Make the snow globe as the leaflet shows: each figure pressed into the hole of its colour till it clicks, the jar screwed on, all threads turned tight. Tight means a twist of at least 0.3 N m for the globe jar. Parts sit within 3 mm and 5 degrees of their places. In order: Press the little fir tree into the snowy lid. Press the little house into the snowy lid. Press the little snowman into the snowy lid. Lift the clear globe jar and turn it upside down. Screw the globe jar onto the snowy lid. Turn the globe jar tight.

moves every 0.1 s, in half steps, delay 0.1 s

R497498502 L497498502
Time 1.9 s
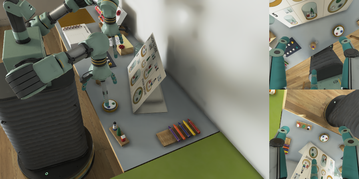C543 R472672434500600500466500594142t500418647i571541647m429541647e424615382 L476672520500600500534500406142t500582647i571459647m429459647e432624574

R497498499
hold
R497496495502502499500
R498496489503504498500
R499494484505504497500
R497496478507506495500
R496496473508506494500
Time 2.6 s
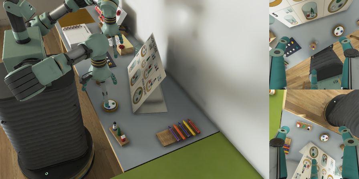C543 R472672432501600502467499595142t500418647i571541647m429541647e422617380 L476672520500600500534500406142t500582647i571459647m429459647e432624574

R497498471509508496500e479526473
R496498466511508495500e475530471
R500500464514508495500e474534469
R498504462515508494500
R498506462517508496500
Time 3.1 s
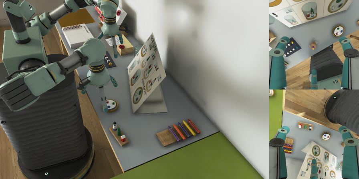C543 R472672426504599509472492596142t500418647i571541647m429541647e417623374 L476672520500600500534500406142t500582647i571459647m429459647e432624574

R498510462518508495500
R501514466518508495500
R503518469520506494500
R505522475521504495500e494576466
R508524480521502495500e500580468
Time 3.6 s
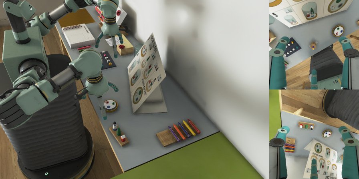C543 R473675419508597521476481595142t500418647i571541647m429541647e413636366 L476672520500600500534500406142t500582647i571459647m429459647e432624574

R511528488521498495500e511584473
R514528495521496495500e519588478
R519528506521492495500e528586484
R523526516521490495500e536586490
R525524526518488495500e547580497
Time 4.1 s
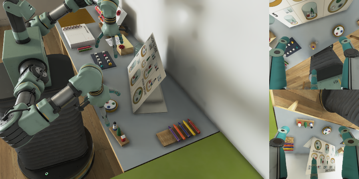C543 R476680418511593536474468591142t500418647i571541647m429541647e415652361 L476672520500600500534500406142t500582647i571459647m429459647e432624574

R528522534515484494500e556576503
R530516545514482493500e563566510
R533510552512480492500e572556516
R533502560509478492500
R533496562506478491500
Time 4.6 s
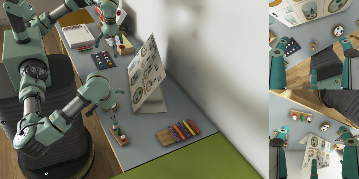C543 R482684425510588546463460584142t500418647i571541647m429541647e426664363 L476672520500600500534500406142t500582647i571459647m429459647e432624574

R528490563502478492500e576522533 Le502502496
R523486562497478492500e571510536
R514482556491480494500e566494537
R506478552485482496500e565482538
R494480538480488499500e553472534
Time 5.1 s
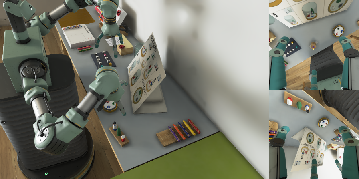C543 R487683436507588547450462578142t500418647i571541647m429541647e439666369 L476672520500600500534500406142t500582647i571459647m429459647e432624574

R485480527475492502500e545470530
R476480514473498504500e535466527
R472480505470502506500e527462522
R466480496471506508500e521462520
R466480492471508508500e517462518
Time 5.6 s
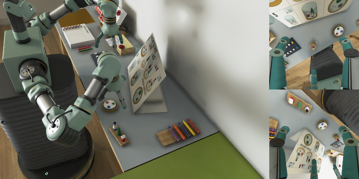C543 R484680440504595532447474581142t500418647i571541647m429541647e446660374 L476672520500600500534500406142t500582647i571459647m429459647e432624574

R463478489471512508500e512464514
R465478488473512506500e510462515
R467478486475514505500e503458512
R469478487476514504500
R470478489479514505500
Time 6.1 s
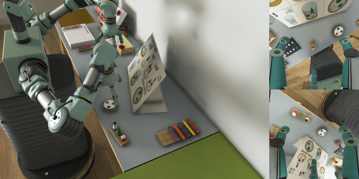C543 R478676437501599513456488589142t500418647i571541647m429541647e447653376 L476672520500600500534500406142t500582647i571459647m429459647e432624574

R472480490482514502500
R474482491484512501500
R479484490487512502500
R481486494488510501500
R484488494491508501500
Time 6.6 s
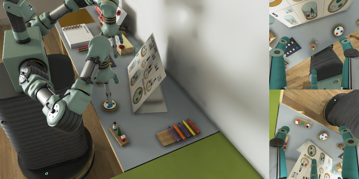C543 R474673434500600503463497593142t500418647i571541647m429541647e447648378 L476672520500600500534500406142t500582647i571459647m429459647e432624574

R488490496
R492492498496504501500
hold
R496496501
R497498502500500500500
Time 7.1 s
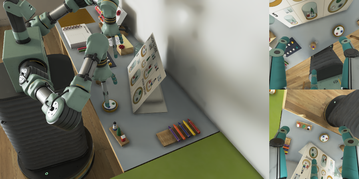C543 R472672433500600500466500594142t500418647i571541647m429541647e447647378 L476672520500600500534500406142t500582647i571459647m429459647e432624574

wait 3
R497496499
hold
B499501495
B498503484
B497505467
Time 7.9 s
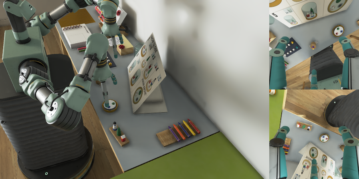C543 R471672432500600500467500595142t500418647i571541647m429541647e444647377 L476672519500600500533500406142t500582647i571459647m429459647e432624573

B495508451
B494510438
B493512429
B492513425
B492513425
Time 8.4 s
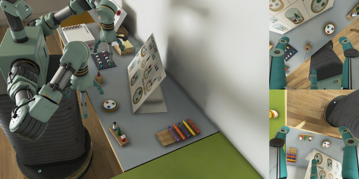C543 R448672413500600500491500600142t500418647i571541647m429541647e413647367 L473672496500600500510500400142t500582647i571459647m429459647e443624561

B493512430
B494510439
B495508452
B497505467
B499502484
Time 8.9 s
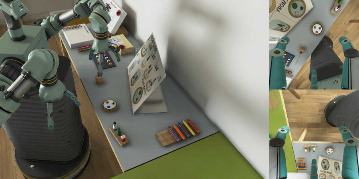C543 R428672403500600500508500600142t500418647i571541647m429541647e383647363 L468671481500600500492500400142t500582647i571459647m429459647e450624548

hold
R499498503
hold
hold
hold
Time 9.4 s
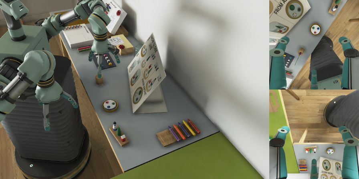C543 R428672403500600500508500600142t500418647i571541647m429541647e382647363 L468672480500600500492500400142t500582647i571459647m429459647e450624548

hold
hold
R518504509t500503500i497498500m503498500
R544512518500498500500t500512500i490494500m510494500e537492511
R586524531500494500500i490494500m510494500e571490522
R621536543500492500500t500510499i491495499m509495499e599488534
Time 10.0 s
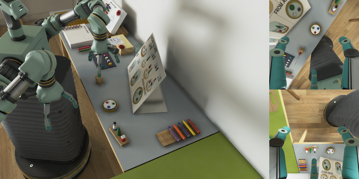C543 R432673404500600500508500600131t500426647i564537647m436537647e386646365 L468671480500600500492500400142t500582647i571459647m429459647e450624548

R648546549500492500500t500506500i491495500m509495500
R658554554499492498500t500505500i490495500m510495500
R658562554501492497500t500505500i490494500m510494500
R655572554501490497500t500507500i490494500m510494500
R649582551501490497500t500508500i490494500m510494500
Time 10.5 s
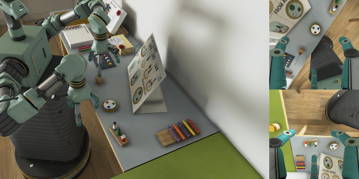C543 R459683413499600500502500600101t500437647i549528647m451528647e409646374 L468672481500600500492500400142t500582647i571459647m429459647e450624548

R642596548499490498500t500508500i490494500m510494500
R627612544499492498500t500508500i490494500m510494500
R610626537499492498500t500509500i490494500m510494500
R581630527501492497500t500509500i489494500m511494500
R554622519501492497500t500511500i489494500m511494500
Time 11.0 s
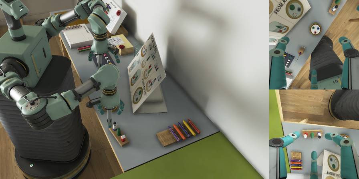C543 R485703422499600500496500600069t500451647i534520647m466520647e427656386 L468672481500600500492500400142t500582647i571459647m429459647e450624548

R527588511t500512500i489494500m511494500
R512550507t500512500i495497500m505497500
Rt500512500i495497500m505497500
Rt500513500
Rt500503499i494496498m506496498
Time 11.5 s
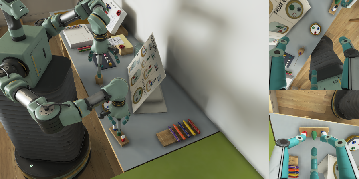C543 R490717423500600500493500600039t500469647i522513647m478513647e430663388 L468672480500600500492500400142t500582647i571459647m429459647e450624548

Rt500510496i485491493m515491493
Rt500503499i497498499m503498499
Rt500509498i494496497m506496497
Rt500498502i508505503m492505503
Rt500498502i507504503m493504503
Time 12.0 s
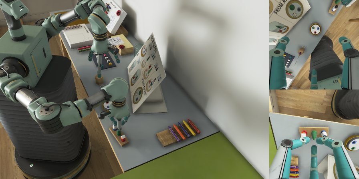C543 R491717424500600500493500600017t500480644i513507643m487507643e430663388 L468672480500600500492500400142t500582647i571459647m429459647e450624548

hold
hold
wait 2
R495494503
hold
hold
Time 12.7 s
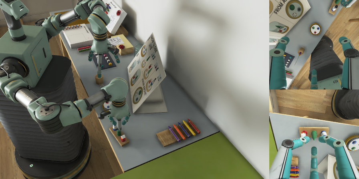C543 R490717424500600500493500600030t500477647i520511647m480511647e430663388 L468672480500600500492500400142t500582647i571459647m429459647e450624548

hold
hold
R497506499
R496518498500502500500
R496536498
R494546499
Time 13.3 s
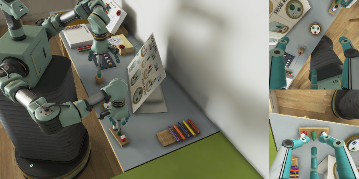C543 R490719423500600500494500600030t500477647i520511647m480511647e429664387 L468672480500600500492500400142t500582647i571459647m429459647e450624548

R496544501499502498500
R497534502
R498518501
hold
R498500501500500500500
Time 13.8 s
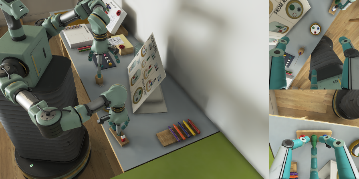C543 R490726423500600500495500600030t500477647i520511647m480511647e429669387 L468672480500600500492500400142t500582647i571459647m429459647e450624548

Rt500504500i496498500m504498500
Rt500505500
Rt500505500i495497500m505497500
Rt500505500i495497500m505497500
Rt500505500i495497500m505497500
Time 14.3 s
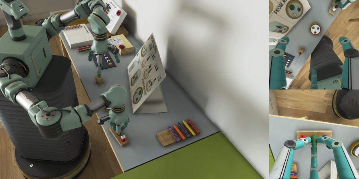C543 R490726423500600500495500600019t500483647i515509647m485509647e429669387 L468672480500600500492500400142t500582647i571459647m429459647e450624548

Rt500505500i495497500m505497500
Rt500505500i495497500m505497500
Rt500504498i495497497m505497497
Rt500511494i486492491m514492491
Rt500517490i478487484m522487484
Rt500518489i477487483m523487483
